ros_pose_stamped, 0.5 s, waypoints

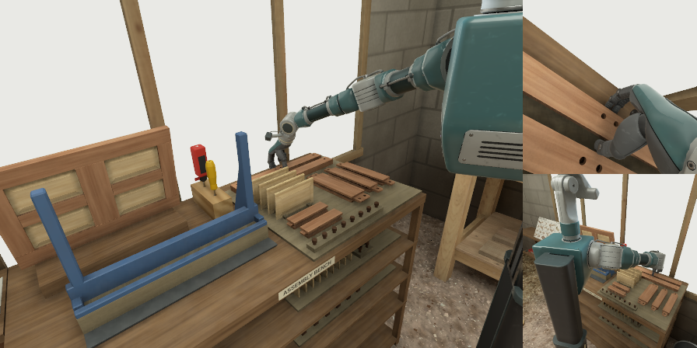R 654 -449 29, -16 8 -98, 89 -42 -18, 57, tips 15 11 125, 24 83 126, 6 83 125, -10 40 66, -22 39 60. Base. Camera 132 591 567, 46 -78 -43, -88 -47 -8
pose: {position: {x: 0.6536, y: -0.4486, z: 0.0286}, orientation: {x: -0.841, y: -0.534, z: 0.047, w: 0.075}}
gripper: {position: 0.0569}
thumb: {thumb_x: 0.0152, thumb_y: 0.0107, thumb_z: 0.1245}
index: {index_x: 0.0238, index_y: 0.0827, index_z: 0.1255}
middle: {middle_x: 0.0062, middle_y: 0.0826, middle_z: 0.1254}
ring: {ring_x: -0.0100, ring_y: 0.0402, ring_z: 0.0659}
little: {little_x: -0.0216, little_y: 0.0391, little_z: 0.0600}
base: {forward: 0.0000, left: 0.0000, turn_left: 0.000}

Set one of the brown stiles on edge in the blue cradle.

pose: {position: {x: 0.6538, y: -0.4484, z: 0.0288}, orientation: {x: -0.841, y: -0.534, z: 0.047, w: 0.074}}
gripper: {position: 0.0440}
thumb: {thumb_x: 0.0152, thumb_y: 0.0179, thumb_z: 0.1245}
index: {index_x: 0.0238, index_y: 0.0747, index_z: 0.1256}
middle: {middle_x: 0.0062, middle_y: 0.0804, middle_z: 0.1255}
ring: {ring_x: -0.0100, ring_y: 0.0402, ring_z: 0.0657}
little: {little_x: -0.0210, little_y: 0.0393, little_z: 0.0598}
